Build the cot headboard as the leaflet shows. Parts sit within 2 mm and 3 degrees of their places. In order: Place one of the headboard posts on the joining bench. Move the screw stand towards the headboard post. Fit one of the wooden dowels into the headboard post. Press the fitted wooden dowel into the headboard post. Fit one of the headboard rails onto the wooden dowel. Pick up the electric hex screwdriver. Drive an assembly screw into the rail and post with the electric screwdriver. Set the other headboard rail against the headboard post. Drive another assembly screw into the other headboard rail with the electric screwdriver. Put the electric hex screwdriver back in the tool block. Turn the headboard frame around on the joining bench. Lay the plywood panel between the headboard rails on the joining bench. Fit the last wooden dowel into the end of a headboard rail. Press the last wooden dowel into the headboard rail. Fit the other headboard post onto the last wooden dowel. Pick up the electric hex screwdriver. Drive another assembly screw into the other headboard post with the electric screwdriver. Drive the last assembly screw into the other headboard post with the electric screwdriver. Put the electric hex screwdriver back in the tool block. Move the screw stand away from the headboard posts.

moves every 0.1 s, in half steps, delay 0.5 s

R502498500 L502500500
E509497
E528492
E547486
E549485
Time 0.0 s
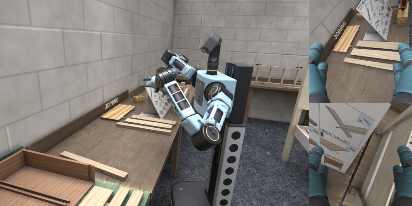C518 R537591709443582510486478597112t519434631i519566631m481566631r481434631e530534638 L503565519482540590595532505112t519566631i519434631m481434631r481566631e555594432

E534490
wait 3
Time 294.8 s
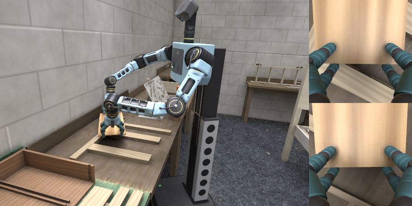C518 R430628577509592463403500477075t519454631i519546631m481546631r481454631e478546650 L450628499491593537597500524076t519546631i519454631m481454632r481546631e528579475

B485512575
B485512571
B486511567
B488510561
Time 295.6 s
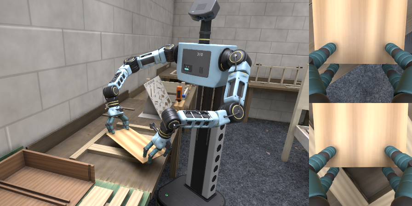C518 R456628509525592471424500435075t519454631i519546631m481546631r481454631e465546595 L509628449475593529576500565076t519546631i519454631m481454631r481546631e590579463

B496503522
B498502513
hold
Rr500500499 Lm500500501r500500501
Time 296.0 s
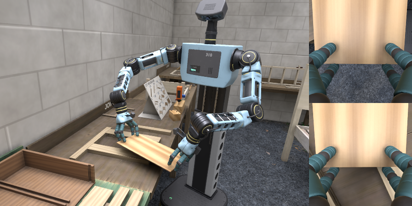C518 R472628490529593476436500423075t519454631i519546631m481546631r481454631e466546575 L533628439471593524564500577076t519546631i519454631m481454631r481546631e612579467

hold
Rm500500499
Rr500499500
hold
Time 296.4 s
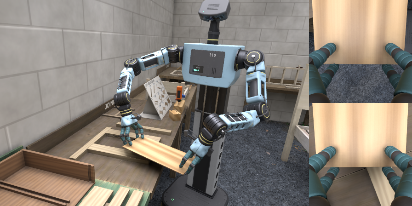C518 R478628484530593477440500420075t519454631i519546631m481546632r481454631e468546567 L543628436470593523560500580076t519546631i519454631m481454631r481546630e621579469

Lm500499500
hold
hold
R523492508500494500500 L534492523500494500500
R544484513500486500500 L566484544500486500500m500500499
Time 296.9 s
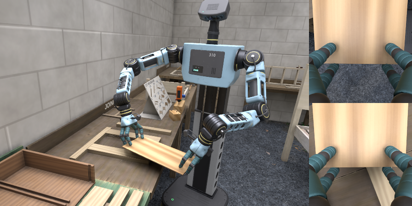C518 R478628484530592477440500420075t519454631i519546631m481546631r481454631e468546567 L542628437470593523560500580076t519546631i519454631m481454632r481546631e621579469

R563478516500482500500 L590478561500482500500
R572474518500480500500 L601476568500480500500
R573474519500480500500m500500501 L600476571500480500500
R573476516500478500500 L598476572501478502500
R573476516500478500500r500500501 L598476572503478500500
